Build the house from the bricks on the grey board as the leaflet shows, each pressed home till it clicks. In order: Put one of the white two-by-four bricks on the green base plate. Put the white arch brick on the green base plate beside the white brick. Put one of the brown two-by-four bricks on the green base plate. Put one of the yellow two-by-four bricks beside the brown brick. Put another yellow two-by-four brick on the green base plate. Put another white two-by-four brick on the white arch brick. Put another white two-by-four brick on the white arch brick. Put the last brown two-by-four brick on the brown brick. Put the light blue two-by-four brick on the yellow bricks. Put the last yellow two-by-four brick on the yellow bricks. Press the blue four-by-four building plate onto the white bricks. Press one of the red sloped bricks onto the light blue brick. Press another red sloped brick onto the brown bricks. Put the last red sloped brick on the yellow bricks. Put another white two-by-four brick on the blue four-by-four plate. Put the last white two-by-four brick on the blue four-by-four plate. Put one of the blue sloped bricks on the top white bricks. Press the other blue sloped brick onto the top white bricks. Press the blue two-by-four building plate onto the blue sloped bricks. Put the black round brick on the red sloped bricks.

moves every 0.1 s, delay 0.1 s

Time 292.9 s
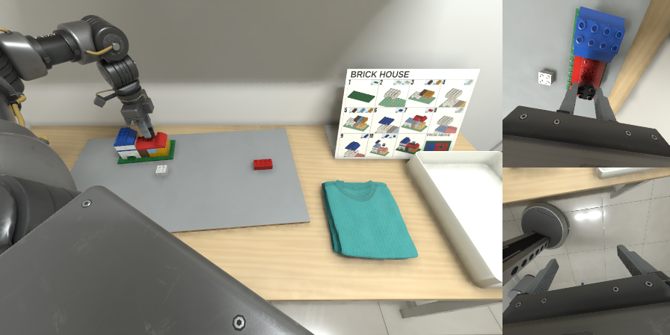C551 R618583235500600500599500510109e636510177 L409626392500600500489500599030e379544342 E532551

hold
hold
hold
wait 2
L499503499500498500500
L498505498500497500500
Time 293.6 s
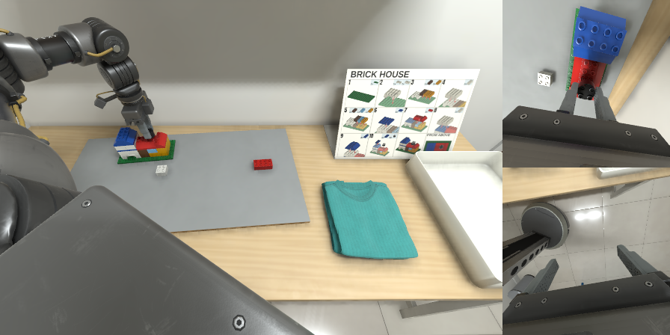C551 R618583235500600500599500510109e636510177 L409627392500600500488500599030e379545342 E532551

L498506498
L499507500500499500500
L500513500
L500517500
L500516500
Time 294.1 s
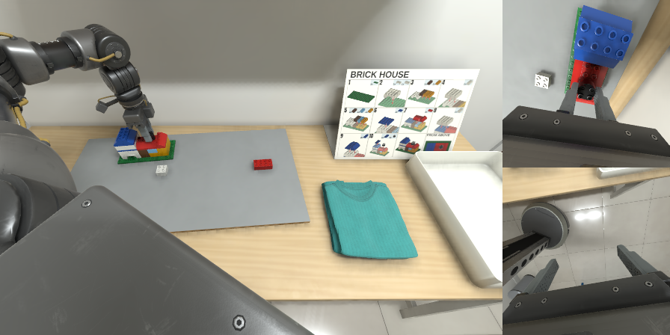C551 R618583236500600500599500510109e636510178 L408630393500600501486499599030e379546343 E532551

L500514500
L500509500
L500503500
L500502500
hold
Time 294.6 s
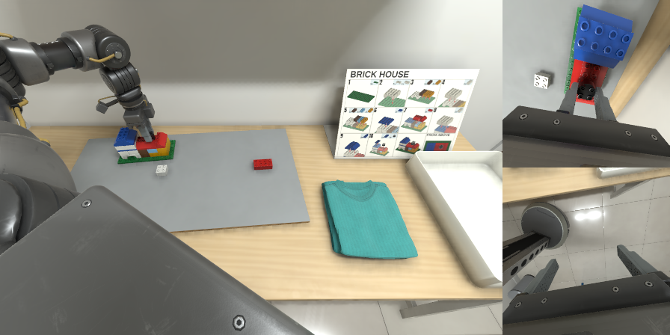C551 R618583236500600500599500510109e636510177 L409630392500600501486499599030e379546342 E532551

L500501500
hold
hold
L500501500499500500512
hold
hold
